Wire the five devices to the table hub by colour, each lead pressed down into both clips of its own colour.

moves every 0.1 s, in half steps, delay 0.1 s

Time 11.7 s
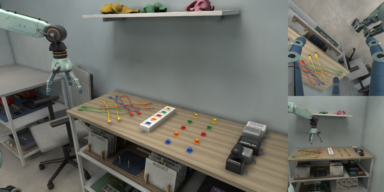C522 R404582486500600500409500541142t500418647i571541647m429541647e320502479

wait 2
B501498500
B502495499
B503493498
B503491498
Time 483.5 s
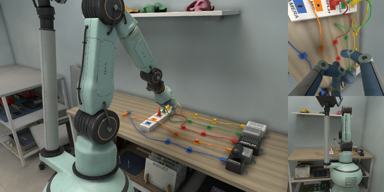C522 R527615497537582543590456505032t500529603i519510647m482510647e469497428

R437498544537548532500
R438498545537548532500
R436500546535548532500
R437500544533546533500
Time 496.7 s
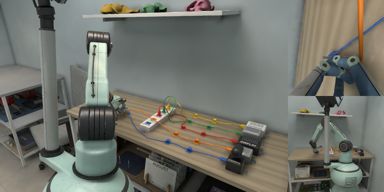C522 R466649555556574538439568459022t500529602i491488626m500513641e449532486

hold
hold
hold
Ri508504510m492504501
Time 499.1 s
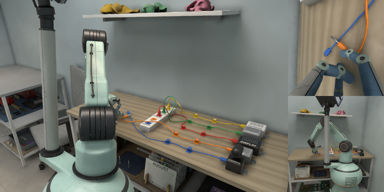C522 R459644548559576528431565468032t500529603i518508648m485519644e445529483

R485496486i500502500m499495502
Ri500502500
R500500500
hold
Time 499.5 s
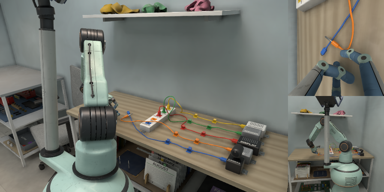C522 R456643545560577523429564473031t500529603i518510647m482511647e443528482

R503502501
R520506503
R538510506500498500500
R544514506500496500500
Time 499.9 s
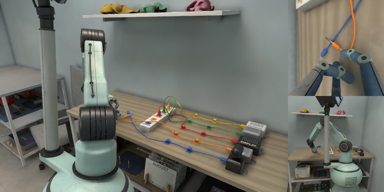C522 R458644545560577523429564472031t500529603i518510647m482511647e444528483

R538516506500496500500
R529518505
R520522503
R514524504
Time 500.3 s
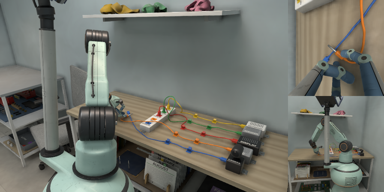C522 R466648546559577524429564471031t500529603i518510647m482511647e448529484

R510522503
R504514501
hold
Rm499500500
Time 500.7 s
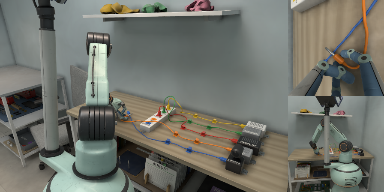C522 R468651547560577525429564471031t500529603i518510647m482510647e449532486

Rm499500499
Rm498500499
R499500503m499500500
Ri500501499
hold
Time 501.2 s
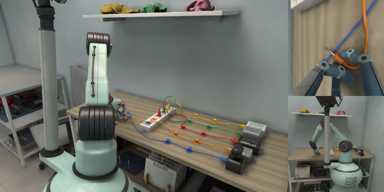C522 R468651547559577525429564471032t500529603i518510647m481510646e449532486

Rm501500500
Ri500500501
hold
Ri491494501m508495500
Ri490494501m511494500
Ri489493500
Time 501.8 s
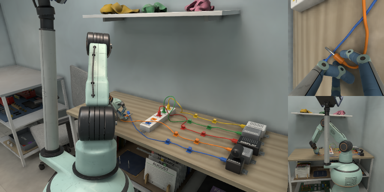C522 R468651547559577525429564471026t500529603i514508648m485508647e449532487

Ri487493497m511495499
Ri482492493m515494497
Rm518495495
Ri484496493m519497493
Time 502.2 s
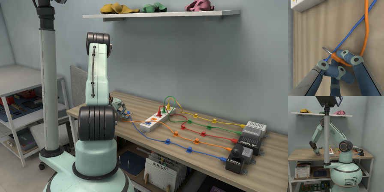C522 R468651547559577525429564471021t500529603i512502650m487503650e449532487

Ri484498493
Ri483498493m517498493
hold
hold
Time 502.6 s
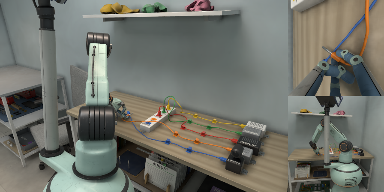C522 R468651547559577525429564471020t500529603i512502650m488503651e449532487

R500486500
R500470500
R500464500
R500468500
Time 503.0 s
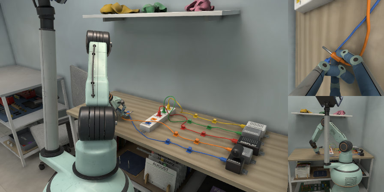C522 R468647547559577525429564471020t500529603i513502650m488503651e449530485

R500482500
R500494500
hold
hold
R506472498
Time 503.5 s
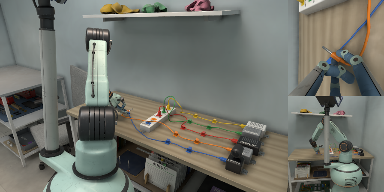C522 R468644547559577525429564471020t500529603i513502650m488503651e450528483

R511444494494496502500
R519436489478486504500
R529440486461474503500
R535452485453468504500
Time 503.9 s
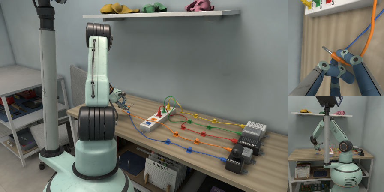C522 R470635546557579522430561463020t500529603i513502650m488503651e453521477

R538460482451468505500
R538466482449466505500
R538470482451466505500
R539472484451468505500
